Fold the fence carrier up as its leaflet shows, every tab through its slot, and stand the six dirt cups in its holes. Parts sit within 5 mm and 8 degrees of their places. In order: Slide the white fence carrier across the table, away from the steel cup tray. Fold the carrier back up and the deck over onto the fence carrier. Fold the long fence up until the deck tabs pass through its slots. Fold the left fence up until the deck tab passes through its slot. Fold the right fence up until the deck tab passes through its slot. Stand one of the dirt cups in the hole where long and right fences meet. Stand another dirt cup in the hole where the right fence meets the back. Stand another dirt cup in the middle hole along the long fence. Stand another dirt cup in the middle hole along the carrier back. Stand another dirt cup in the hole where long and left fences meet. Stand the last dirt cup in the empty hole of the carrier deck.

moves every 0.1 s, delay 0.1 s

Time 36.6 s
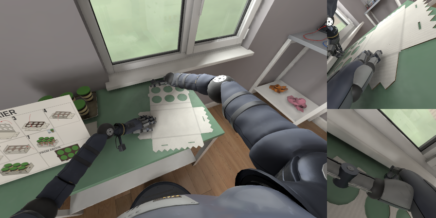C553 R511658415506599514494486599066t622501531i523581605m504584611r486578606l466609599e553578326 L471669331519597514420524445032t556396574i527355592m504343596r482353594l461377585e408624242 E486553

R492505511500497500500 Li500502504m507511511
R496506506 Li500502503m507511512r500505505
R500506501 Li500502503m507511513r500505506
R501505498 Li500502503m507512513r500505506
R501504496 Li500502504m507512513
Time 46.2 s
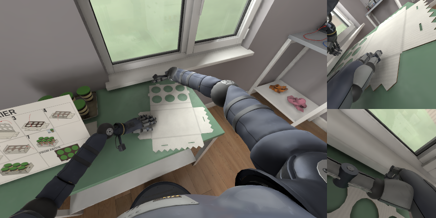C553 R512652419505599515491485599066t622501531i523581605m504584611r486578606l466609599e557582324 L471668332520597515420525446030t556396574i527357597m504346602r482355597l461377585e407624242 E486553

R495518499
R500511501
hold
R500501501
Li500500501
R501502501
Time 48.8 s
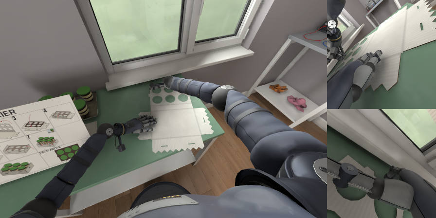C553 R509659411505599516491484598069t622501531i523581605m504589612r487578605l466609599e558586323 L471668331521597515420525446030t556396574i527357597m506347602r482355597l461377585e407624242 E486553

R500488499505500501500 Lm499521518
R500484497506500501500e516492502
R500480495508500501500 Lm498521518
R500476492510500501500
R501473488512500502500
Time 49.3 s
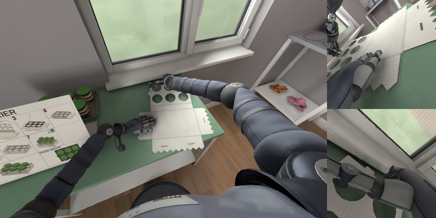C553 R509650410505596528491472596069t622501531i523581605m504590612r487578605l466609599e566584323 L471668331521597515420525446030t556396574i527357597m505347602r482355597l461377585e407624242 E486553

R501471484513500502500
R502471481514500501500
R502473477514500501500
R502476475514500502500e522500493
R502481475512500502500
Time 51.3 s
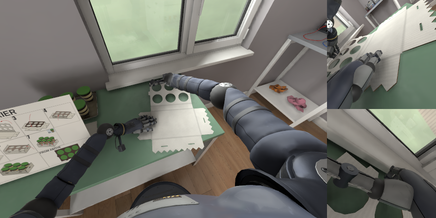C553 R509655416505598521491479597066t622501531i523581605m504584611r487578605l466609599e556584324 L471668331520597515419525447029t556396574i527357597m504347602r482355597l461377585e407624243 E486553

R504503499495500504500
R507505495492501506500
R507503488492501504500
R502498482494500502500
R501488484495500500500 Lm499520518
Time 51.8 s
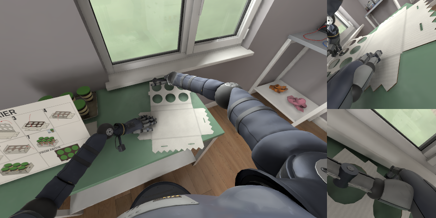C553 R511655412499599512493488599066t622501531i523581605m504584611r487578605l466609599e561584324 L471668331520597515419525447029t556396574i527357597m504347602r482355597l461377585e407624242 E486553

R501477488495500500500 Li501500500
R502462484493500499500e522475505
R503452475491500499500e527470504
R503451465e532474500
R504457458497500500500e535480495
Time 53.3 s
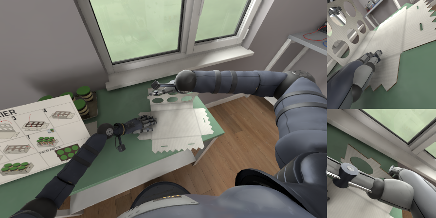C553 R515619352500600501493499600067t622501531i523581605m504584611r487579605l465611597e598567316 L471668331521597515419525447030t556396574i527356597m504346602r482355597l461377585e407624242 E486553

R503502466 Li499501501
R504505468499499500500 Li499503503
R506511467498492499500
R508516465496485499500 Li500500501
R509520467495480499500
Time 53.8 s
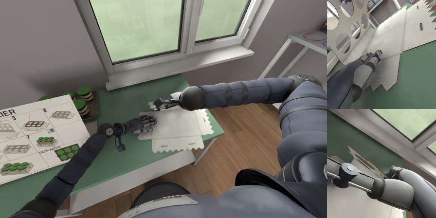C553 R517622333500600498485502599067t622501531i523581605m504584611r487578605l465611598e601568313 L472668331521597515419525447029t556396574i527357597m504347602r482355597l461377585e407624242 E486553

R510522472495478499500
R508520479497479499500e520498483 Li500499499
R506518485498483499500e514496488
R503511492498490499500e508497494 Li499500500
Re502500498 Li500500499
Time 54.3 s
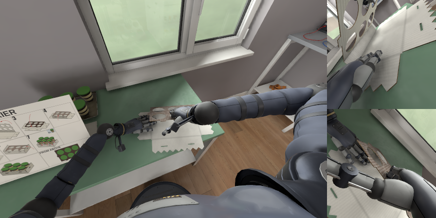C553 R522632320504600493453508588067t622501531i522581605m504584611r487578605l465611598e612569305 L471668331520597515419525447030t556396574i527355596m504347602r482355597l461377585e407624242 E486553

Li500499499
Li500501500
Rt497493516i500506499m500494504r500494503l499504496 Li500501501
Rt494496530i499512501m500498504r501494503l497504496
Rt494503530i499512501r501496503l497504496
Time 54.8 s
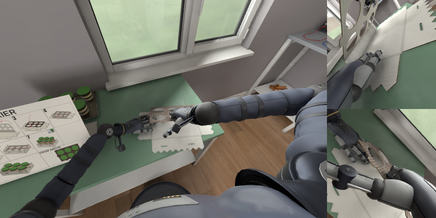C553 R522632320504600492452509587070t621498540i522584605m504582614r487575607l465612596e612569304 L471668331520597515419525447030t556396574i526356596m504347602r482355597l461377585e407624242 E486553

Rt493503523i499512500m500504503r501501503l497507493
Rt492499518i500508501m500504503r500502503l498507493
Rt492496515i501495505m500504503r500503503l498507493 Lm499520518
Rt491495514i503495505m500504503r500503503
R500501501t490495513i505495505m500504503r500503503 Lr501500500
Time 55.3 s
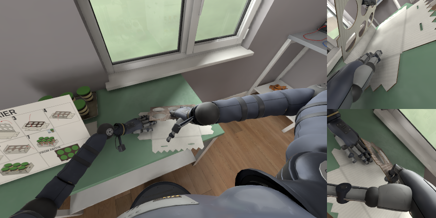C553 R522632320504600492452509587078t608497576i521594609m504586618r488576612l460622586e612569304 L471668331520597515419525447030t556396574i526356596m504346602r482355597l461377585e407624243 E486553

R500501501t489495513i504494504m500504503r500503503l500501498
Rt488495512i503494504m500504502r500503503
Rt488495511i500494504m500505502r500504503l500502497 Li500501501m499521518
Rt487495511i497494503m500505502r500504502l499503496
Rt488496509i495494503m500504502r500505502 Lr499500500
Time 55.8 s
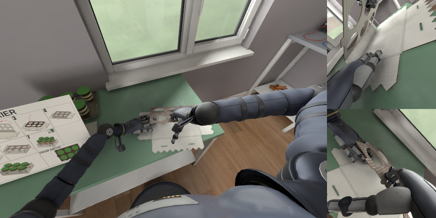C553 R522632320504600492452509587086t591489595i524587615m504593623r488581617l461622586e612569304 L471668331520597515419525447030t556396574i526356596m504346602r483355597l461377585e407624242 E486553

R501502502501499500500i494494503m500504502r500505502
R505513505504499498500i495494502m500504502r500504502
R510524507506500496500i497495502r500504502
R508530502506500497500i501500502r500504502
R504531497505500500500i506507502r500504502 Li501500501
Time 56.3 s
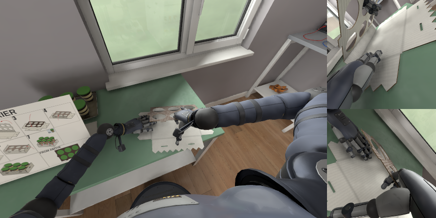C553 R525639322508600498451505587088t581486603i517579619m504600626r488589620l460624584e613571303 L471668331520597515419525447030t556396574i526357597m504347602r482355597l461377585e407624243 E486553

R501531493504500502500i506515501r500504501
R501530492504500503500i507515500
R501526492503500502500i507514499r500502500 Li500502502
R501521494502500501500i503510499l500502498e498510497 Li499503503
R500517497501500501500i497502501l501503495e497506500 Li499502502
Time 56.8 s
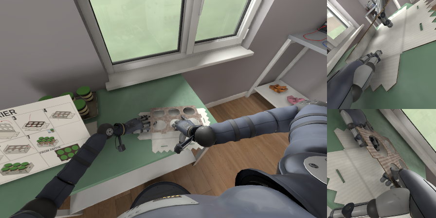C553 R525653318505600506451497587096t581486603i527598620m504600626r488593621l460625583e612580300 L471668331520597515419525447029t556396574i527357597m504347602r482355597l461377585e407624243 E486553

R500514499i495497501l502503495 Li500500499
R501512500i496495501m500501500l503501498
R501513500l504496506 L498511499
Rm502502502l503492511 L500504500
Rm503499503l501492510 L501497501495499505500m500520517
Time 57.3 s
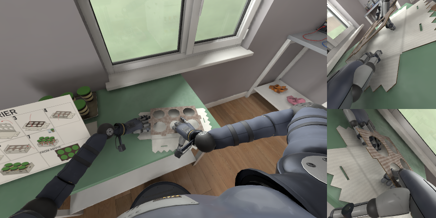C553 R525657318503599510451492587096t581486603i522596621m503599623r488594621l462627580e612583300 L471668332520597515419525446029t556396574i527357596m503347602r482355597l461377585e407624243 E486553

Rm504496504l499491509 L499492500
R502511500m504495504l497492508 L493491497i500501501
Rm504497503r499500501l496494507 L479492490m500516512
Rm504501502l496496505 L466491483497500502500m501514510
Rm504505501r498500501 L462481478496502505500i500498498m501510507
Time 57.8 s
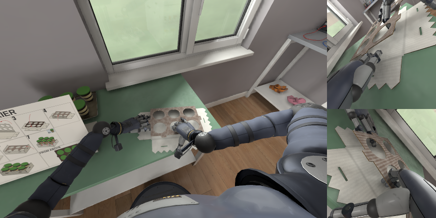C553 R524656318503599512451491587095t581486603i522596621m504596626r488594622l461621588e612583299 L466663328516598512419520445022t556396574i527359599m504360614r482355597l461377585e404623242 E486553

Rm504508501r498501500l499500500 L465470477493504509500i500498498m501505503
Rm503509500r498501499l502502497 L475461478492503511500m500494496
Rm503510500r498501498l505504495 L485461479492501511500m500487490e482483505
Rm503511499r499500498l507504495 L493475487494500507500m500487490
Rm503509500r499498499l506503495 Lm500490491
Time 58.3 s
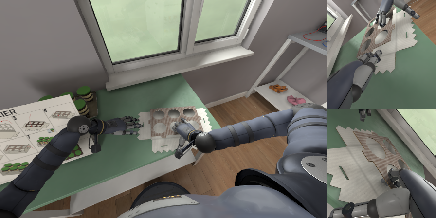C553 R525656318503599511452492587096t581486603i522596621m504599624r487595621l462624584e612583299 L452646316501600502415502447024t556396574i527357596m504357612r482355597l461377585e390613238 E486553

Rm503507501r500497500l500499500 Lm500492492
Rm503502502r500496502l495498503 L500501502m500494494
Rm503499503r500496503l494497504
Rm503496504r501495503l495497504
Rm503493504r501498502l497496504 L500501503
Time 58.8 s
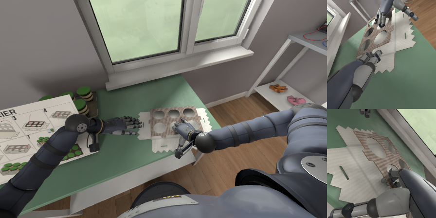C553 R525656318503599511452492587096t581486603i522596621m504600624r487591622l461624584e612583299 L452645315500600500415500447030t556396574i527357596m504347602r482355597l461377585e389612239 E486553

Rm503493504r501502501l498496504
Rr500507499l500497503 L500501503
Rm502496503r499508497l503499501
Rm502499503r498506496l505501500
Rm502502502r497506496l506502498
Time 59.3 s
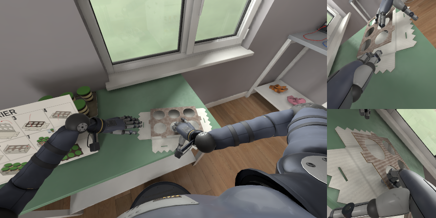C553 R525656318502599512452491587095t581486603i522596621m504597625r488596622l461622586e612583299 L452645316500600500415500447030t556396574i527357596m504347602r482355597l461377585e389612240 E486553

Rm502504502r497503497l507502498
Rm502506501r497499499l505501498
Rm502507500r498493502l501500500
Rm502508500r499494504l496498502 Li500500501
Rm502508500r501494504l491496505 Lt500503504i501505506m500511510r501503503
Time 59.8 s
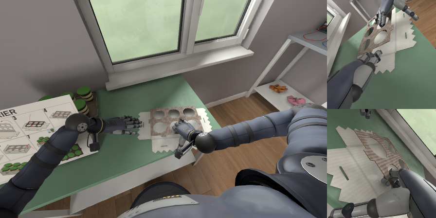C553 R525656318502599511452491587096t581486603i522596621m504599625r486595620l466625583e612583299 L452645316500600500415500447030t556396574i527356596m504347602r482355597l461377585e389612240 E486553

Rm503506501r502494503l490495506 Lt498509511i502512512m500556525r502526519l500510509
Rm503504501r503495502l490494505 Lt492516516i502524519m501601502r505581517l507551520
Rm504502502r502498500l495495504 Lt482520515i501526518m501597457r507603477l516582495
Rm504500503r501503499l502500499 Lt480517510i500520512m500556439r506576442l516572462
Rm504497503r499505498l507503497 Lt485509504i500511506l514535454
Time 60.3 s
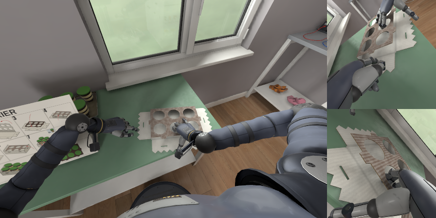C553 R525656318502599511452492587096t581486603i522596621m504600624r489589624l454619588e612583299 L452645316500600500415500447000t543414592i529382618m505456592r489452601l467448597e389612240 E486553

Rm503496503r498506498l507505495 Lt494504500i500505502l506505473
Rm502496503r496507497l507505495 Lt499503501m500500496r500499494l500499490
Rm501495504r496506497l507504496 Lm500500498
Rr496504497l506501499 Lt500502501r500499499
Rm501496503r498500499l504498503
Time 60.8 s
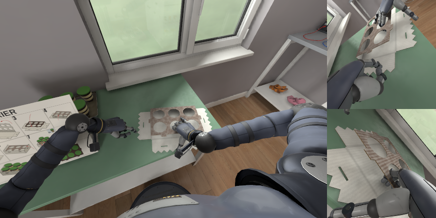C553 R525656318502599511452491587096t581486603i522596621m504598625r486598620l465626581e612583299 L452645316500600500415500447000t533422595i529390621m506460564r490463559l478463555e389612240 E486553

Rm501499503r500496502l499496506
Rm501502502r503494504l494495506
Rm502504501r504494503l490493508 L503500501499496502500
Rm502507500r505494503l490493506 L506498500496488505500
Rm503508500r501499500l492495503 L511496500493479507500
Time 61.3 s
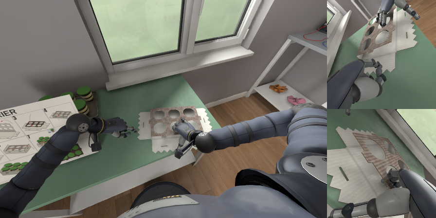C553 R525656318502599511452491587096t581486603i522596621m503598625r488592622l459621588e612583299 L453645315498600499418498443000t533422595i529390621m506460564r490462559l478463555e390612240 E486553

Rm504509500r499502499l498502496 L514494501490471510500
Rm505508500l506505494 L516493501487467511500
Rm505506501r498503499l506507492 L515492502485465509500
Rm504503502l507506493 L515493502484465507500
Rm503500503r498502499l504501500 L514493502483465505500e532503533
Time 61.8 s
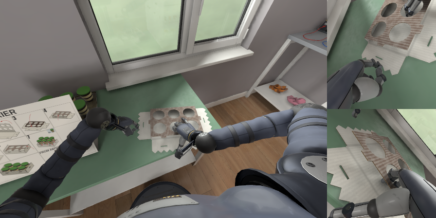C553 R525657317502599511452492587096t581486603i522596621m505601624r488594622l460624582e612583299 L459641314490596473463471412000t533422595i529390621m506460564r490462559l478463555e401618251 E486553

Rm502497503r497502499l501498503 L513493501482465503500e518491534
Rm501496504r497501500l498497505 L512493501482466501500e505482534
Rm500495504r498500500l497497504 L511494501482466499500e498479528
Rr500498501l498496505 L511495499482465496500e495481521
Rm501498503r502497501l500494507 L510496497483465494500e490483512
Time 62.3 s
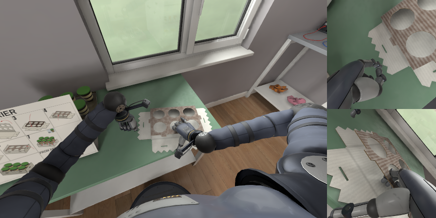C553 R525656318502599512452491587096t581486603i522596621m504598626r486595621l460624584e612583299 L468637312515582444520442421000t533422595i529390621m506460564r490462559l478463555e410613268 E486553

Rm502501502r503497501l501494507 L509498495485465492500e484485505
Rm503503501r504498501l503496505 L509499494486464490500e485494494
Rm503506501r503500500l504499501 L509500491487464488500e491509481
Rm504508500r500502500l504503496 L509501490489465486500
Rm504509500r498502499l504504495 L509502488490466485500
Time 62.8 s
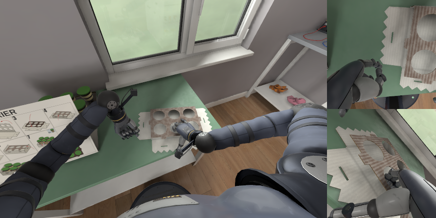C553 R525656318502599511452491587096t581486603i522596621m504599625r490592622l463620589e612583299 L475635307563560451547420463000t533422595i529390621m506460564r490462559l478463555e403609267 E486553

Rm504509500r497502499l502504494 L508502488492465484500
Rm503507501r496501499l497503496 L509502487494465483500
Rm503504501r495501499l495500499 L510503487497465483500
Rm503502502r495500499l495499501 L511503486499465483500
Rm503500503r496499500l497499502 L512504487501467483500
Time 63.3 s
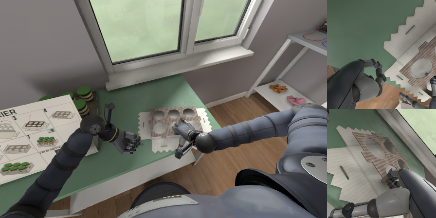C553 R525657317503599511452492587096t581486603i522596621m504601624r487595621l462624583e612583299 L481634302595532499532405499000t533422595i529390621m506460564r490462559l478463555e402621242 E486553

Rm503498503r498497501l499499501 L512505488502470485500
Rm503497503r500496503 L510509492503477489500
Rm504497503r502495503 L508514496502486493500
Rm504497503r504496503 L505513500501493497500
Rm504497503r505498501l500500501 L502508501
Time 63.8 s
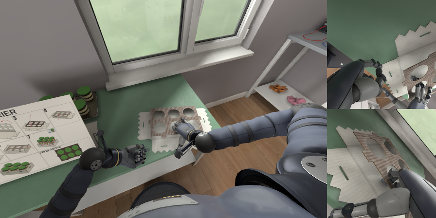C553 R525656318503599511452491587096t581486603i522596621m504598625r487591623l461623585e612583299 L486638298591511540510401504000t533422595i529390621m506460564r490462559l478463555e408627213 E486553

Rm503498503r504502498l501497504
Rm503499503r499503498l502497505
Rm502501502r497503498l503497504
Rm501503502l503499502
Rm500505501r498501499l503501499
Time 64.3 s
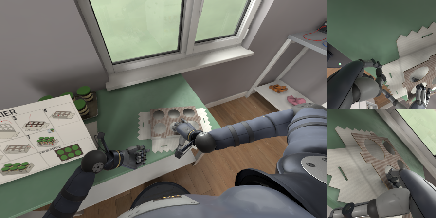C553 R525656318502599512452491587096t581486603i522596621m505598625r489593622l462621588e612583299 L486639298591511541510401504000t533422595i529390621m506460564r490462559l478463555e409627211 E486553

Rm499506501r497502499l502503496 L500503503
Rm499506501r497503499l501503496 L500507504
Rm500506501r497503500l499503496 L500508504
Rm501506501l497503496 L500508503
Rm503505501r500499501l495502496 L503506503
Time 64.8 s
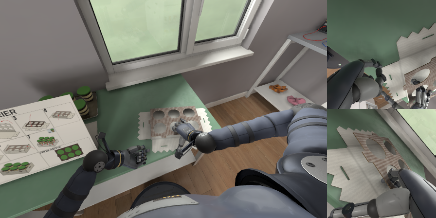C553 R525656317502599511451491587096t581486603i522596621m503600625r486596621l464624585e612583299 L486641299591511541510401504000t533422595i529390621m506460564r490462559l478463555e409627211 E486553

Rm504504501r502496502l494502496 L507503505
Rm506503502r504494502l496502496 L509502506
Rm506501502r505493501l498503495 L508501506
Rm506499503r501498500l501503495 L507501505
Rm505498503r499502499l503504495 L508501505
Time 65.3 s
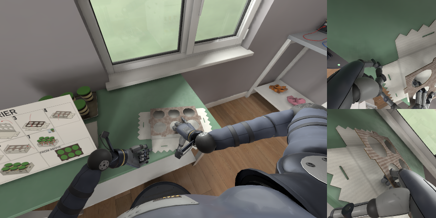C553 R525657318503599511452491587096t581486603i522596621m505600624r490590623l459626581e612583299 L489642300591512541511401504000t533422595i528391621m506460564r490462559l478463555e412629213 E486553

Rm504498503l504504495 L508500505i501499500
Rm503498503r498503499l504503495 L508498505
Rm502499503r498503499l502502497 L506497504501501495500i501499500
Rm501500502r497503499l499496506 L504497503503501492500
Rm500502502r498502499l497493509 L502498503503500491500i501503502
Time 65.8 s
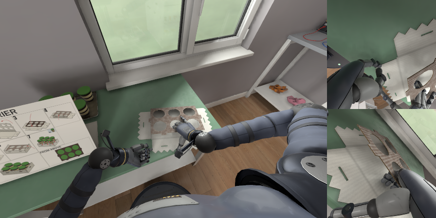C553 R525656318502599512452491587096t581486603i522596621m505598626r487595621l463630575e612583299 L490640300591512541511401505000t533422595i528386620m506460564r490462559l478463555e413629214 E486553

Rm500503501l497493509 L502498503503500492500i501505502
Rm501505501r500499500l496491510 L502498503502501494500
Rm503506501r502498500l497491510 L503498503502501495500
Rm504506501r503496501 L503498503i500507503
Rm506505501l501494506 L503498503501500496500i500508504
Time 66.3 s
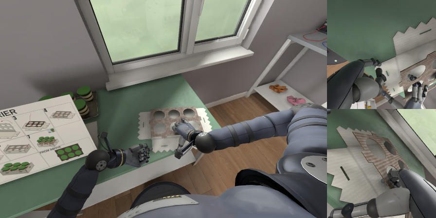C553 R525656318503599511451491587096t581486603i522596621m502600625r488594621l459620588e612583299 L489639300591504541503400502000t533422595i530383618m506460564r490462559l478463555e411628211 E486553

Rm507505501r501498502l504499501 L503498503i499509504
Rm508504501r499501501l506504496 L502499503i499510504
Rm507502502r497504500l506508491 L502498503501500496500i498512505
Rm506501502r494505499l505509489 Li498513505
Rm504499503r492505498l499504495 L503498503501501496500i498514505
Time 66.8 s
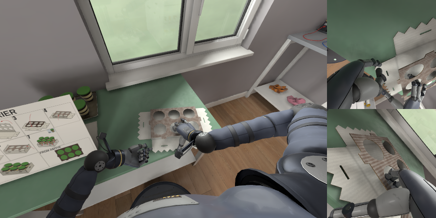C553 R525656318503599511452491587096t581486603i522596621m505601624r489594622l465624584e612583299 L489639300591502541501400502000t533422595i530384619m506460564r490462559l478463555e411628210 E486553

Rm503498503r492502498l495499502
Rm502497503r495498498l494496505 L504498504502500496500i498514505
Rm501497503r499493500 L504497504i498515504
Rm500497503r504491501l498498502 L504497503501501496500i498515504
Rr507491502l499497502 Li498514504
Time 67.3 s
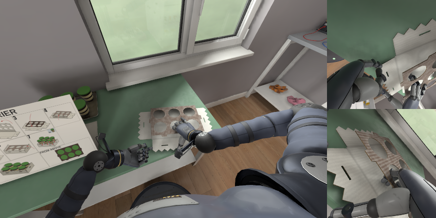C553 R525656318503599512452491587096t581486603i522596621m504600625r483594620l461624584e612583299 L488639300591500541499400502000t533422595i529390621m506460564r490462559l478463555e411628210 E486553

Rr507495503l500497503
Rm502498502r503503501l501497503
Rm504499501r499506500l502498503
Rm505499501l503499502 Li497511503
Rm505499500r498503499l504498503 L505498503501500497500
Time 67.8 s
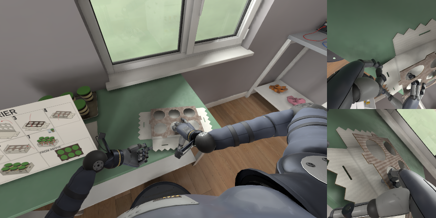C553 R525656318502599511452491587096t581486603i522596621m503600625r489592622l462622587e612583299 L488639300591499541499400502000t533422595i529391622m506460564r490462559l478463555e410628210 E486553

Rm505499501l503499501
Rl501501499
Rm504498503l498503497 L505497502
Rm503496504r499501500l496503496 L505496503i498510503
Rm502493504l494503495 L505495503501501496500
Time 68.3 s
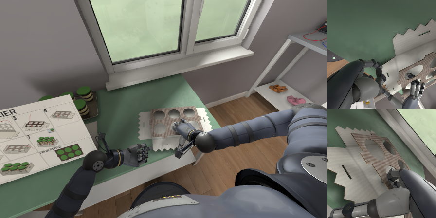C553 R525657318503599511452491587096t581486603i522596621m505601624r488594621l464624585e612583299 L488638300591499541498400502000t533422595i529391622m506460564r490462559l478463555e410628210 E486553

Rm501493504l494501497 L505493504500501495500
Rm501494504l495500499 L505491506499500495500
Rm500494503l498497504 L505490507498500496500i497511503
Rm501496502l502494508 L505490508497500496500
Rm502497501l506494508 L505491508497501496500
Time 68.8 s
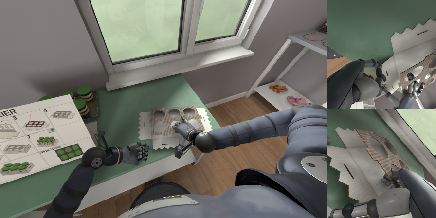C553 R525656318502599512452491587096t581486603i522596621m503599626r487594622l457625582e612583299 L488636302591499541496400505000t533422595i529390621m506460564r490462559l478463555e410628212 E486553

Rm503498500l510492509 L503493506498501497500
Rm504499500l509495505 L498498500501501497500
Rm505500500r500499500l507498501 L492505493503500499500i501497499
Rr499500500l504503497 L491512489505500502500i502491498
Rm504498502r499501500l499508491 L495517490505500505500i502491497
